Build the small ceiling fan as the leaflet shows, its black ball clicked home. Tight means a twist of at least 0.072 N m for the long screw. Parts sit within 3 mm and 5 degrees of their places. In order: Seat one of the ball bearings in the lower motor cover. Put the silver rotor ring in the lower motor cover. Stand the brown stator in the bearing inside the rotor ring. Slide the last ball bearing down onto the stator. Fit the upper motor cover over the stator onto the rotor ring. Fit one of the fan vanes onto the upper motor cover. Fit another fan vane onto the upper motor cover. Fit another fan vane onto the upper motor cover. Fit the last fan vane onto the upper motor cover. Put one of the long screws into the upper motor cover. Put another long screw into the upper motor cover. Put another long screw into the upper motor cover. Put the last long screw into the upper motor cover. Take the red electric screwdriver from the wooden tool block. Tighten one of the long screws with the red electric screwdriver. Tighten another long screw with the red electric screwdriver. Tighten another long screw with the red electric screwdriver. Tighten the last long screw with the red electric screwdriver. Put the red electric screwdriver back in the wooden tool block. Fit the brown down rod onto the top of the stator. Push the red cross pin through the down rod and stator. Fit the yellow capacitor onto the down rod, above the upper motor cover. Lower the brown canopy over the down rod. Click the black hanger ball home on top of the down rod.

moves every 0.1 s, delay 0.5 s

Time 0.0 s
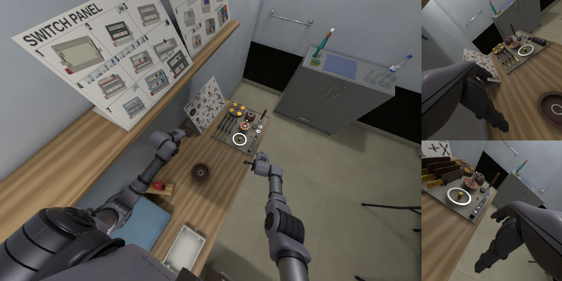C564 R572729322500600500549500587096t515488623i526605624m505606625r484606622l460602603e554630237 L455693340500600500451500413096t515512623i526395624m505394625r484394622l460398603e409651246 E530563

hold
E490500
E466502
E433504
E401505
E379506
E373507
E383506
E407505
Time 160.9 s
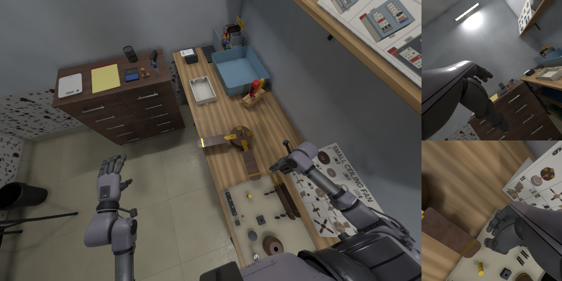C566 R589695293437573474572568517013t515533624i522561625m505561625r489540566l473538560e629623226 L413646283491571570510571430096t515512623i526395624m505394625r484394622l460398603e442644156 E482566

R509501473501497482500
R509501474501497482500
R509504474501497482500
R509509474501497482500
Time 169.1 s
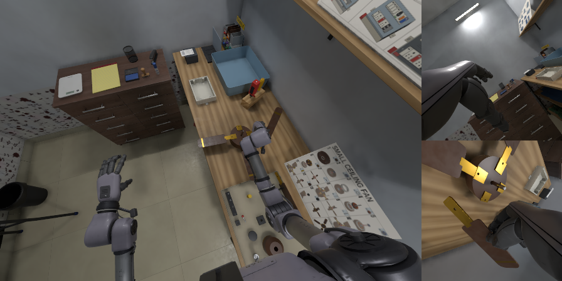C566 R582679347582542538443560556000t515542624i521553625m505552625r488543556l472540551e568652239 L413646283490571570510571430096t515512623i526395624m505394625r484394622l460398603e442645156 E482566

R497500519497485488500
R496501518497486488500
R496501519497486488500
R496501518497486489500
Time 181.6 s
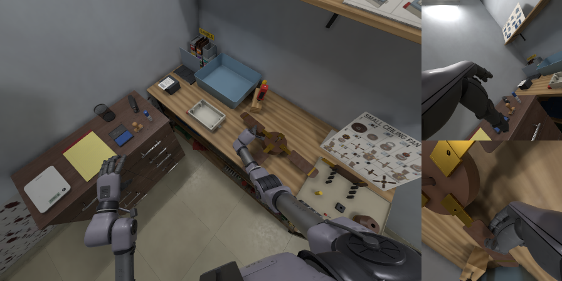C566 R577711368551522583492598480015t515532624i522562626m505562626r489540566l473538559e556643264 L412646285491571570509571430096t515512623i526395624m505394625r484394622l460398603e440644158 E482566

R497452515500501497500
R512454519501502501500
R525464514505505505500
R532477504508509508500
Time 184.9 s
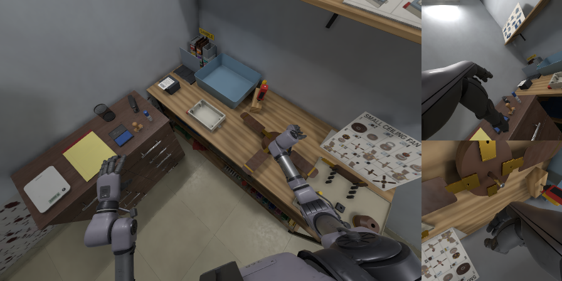C566 R632680338597522508479567571014t515533624i522561626m505561625r489540566l473538559e597644241 L412646285491571570509571430096t515512623i526395624m505394625r484394622l460398603e440644158 E482566

R512501495504506503500
R525501489509511506500
R531501486511513507500
R530501485510514507500
R528501485510514507500
R529500486511514507500
R529500486510514507500
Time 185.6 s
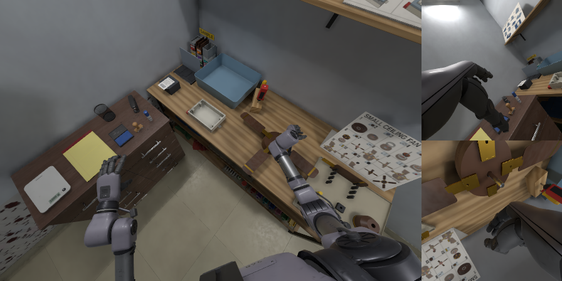C566 R633680337597524505480565573014t515533624i522561626m505561625r489540566l473538559e598643240 L411646285491571570509571430096t515512623i526395624m505394625r484394622l460398603e440644158 E482566

R530500485510514507500
R529501485510514507500
R529501485510514506500
R529500486510514506500
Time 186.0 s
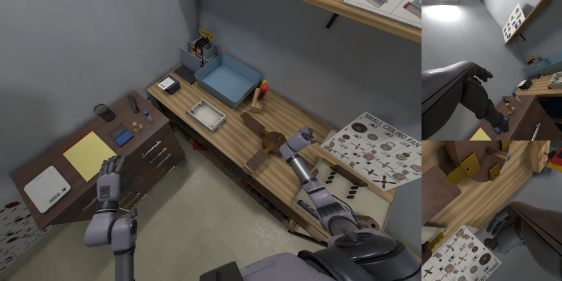C566 R646681330594534490491551586014t515533624i522561626m505561625r489540566l473538559e610638237 L412646285491571570509571430096t515512623i526395624m505394625r484394622l460398603e440644158 E482566

R530500485510514507500
R531500485510514507500
R530500485511514507500
R529500485511514507500
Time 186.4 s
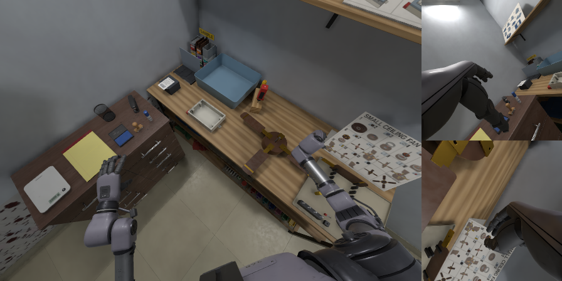C566 R658682323586546477505537593014t515533624i522561626m505561625r489540566l473538559e620630234 L412646285491571570509571430096t515512623i526395624m505394625r484394622l460398603e440644158 E482566

R530500484510514507500
R530500484510514507500
R530501485510514507500
R530501484510514507500
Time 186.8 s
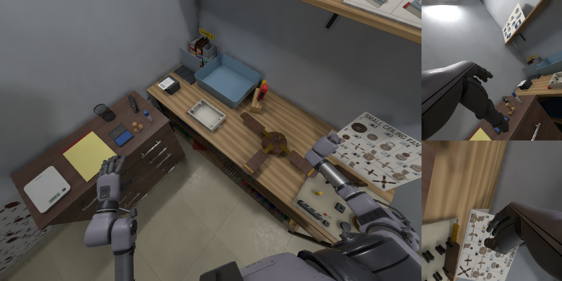C566 R671683316575557468522524595014t515533624i522561626m505561625r489540566l473538559e630620233 L412646285491571570509571430096t515512623i526395624m505394625r484394622l460398603e440644158 E482566

R530503483511514507500
R530509482511514506500
R529517482510513506500
R524530482508511505500
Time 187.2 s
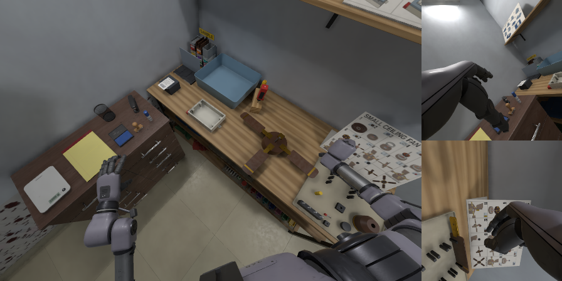C566 R683683309562570464540512591014t515533624i522561626m505561625r489540566l473538559e638607232 L412646285491571570509571430096t515512623i526395624m505394625r484394622l460398603e440644158 E482566

R516539484506507504500
R506538488503504502500
R501528494
R499515498
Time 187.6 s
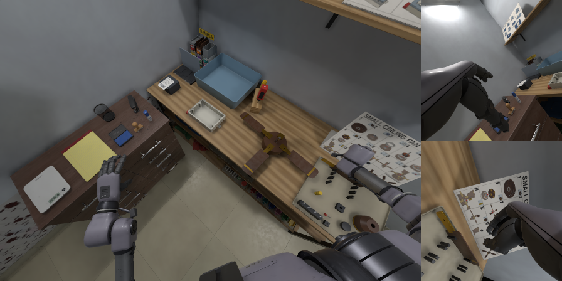C566 R696685302547581464558503582014t515533624i522561626m505561625r489540566l473538559e641600232 L412646285491571570509571430096t515512623i526395624m505394625r484394622l460398603e440644158 E482566

R499505500
hold
hold
hold
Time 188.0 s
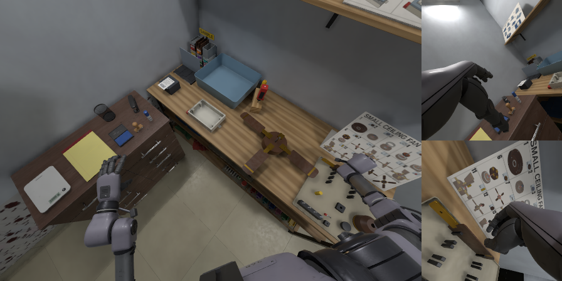C566 R703700295536587467567500574014t515533624i522561626m505561625r489540566l473538559e633615232 L411646285491571570509571430096t515512623i526395624m505394625r484394622l460398603e440645158 E482566

hold
R501507500
R501515500
R499519499
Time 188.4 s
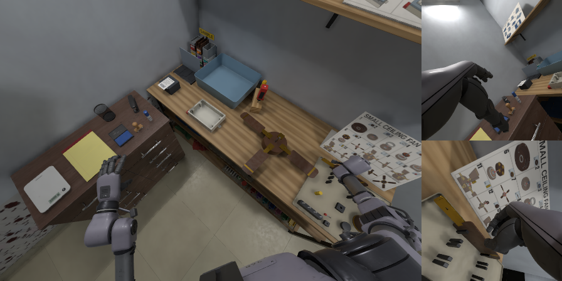C566 R703704295537587467567500574014t515533624i522561626m505561625r489540566l473538559e630619234 L412646285491571570509571430096t515512623i526395624m505394625r484394622l460398603e440644158 E482566

R499516500
R500510500
hold
hold
hold
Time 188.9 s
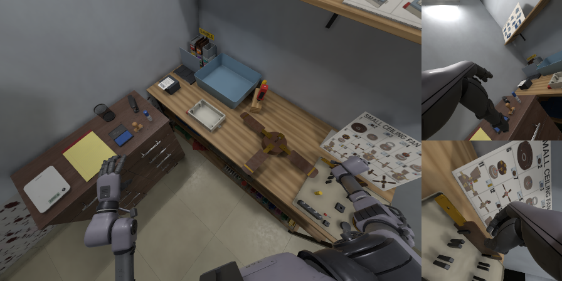C566 R703707295537587467567500574014t515533624i522561626m505561625r489540566l473538559e627623236 L412646285491571570509571430096t515512623i526395624m505394625r484394622l460398603e440644158 E482566

Rt500501500i500498500m500498500
Rt500504500i499494500m500495500
Rm500495500
Rt500504500i499494500m500495500
